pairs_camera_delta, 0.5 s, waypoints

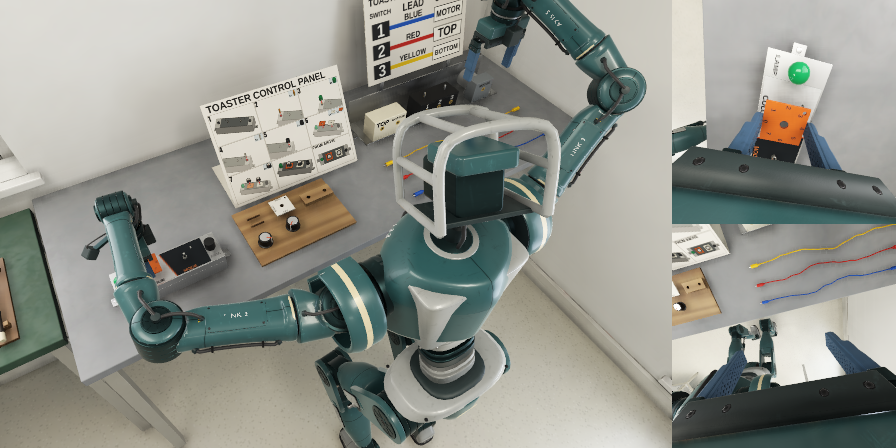R 354 -364 1050, -4 62 78, 86 -38 34, 110. L -455 96 1074, -4 62 79, -53 -68 50, 57. Base. Camera 1016, 4 -62 -78

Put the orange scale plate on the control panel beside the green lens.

R: position x=+0 y=+0 z=+0 | L: position x=-1 y=+4 z=+8 grip=-10 | base forward=+0 left=+0 turn_left=+0.0
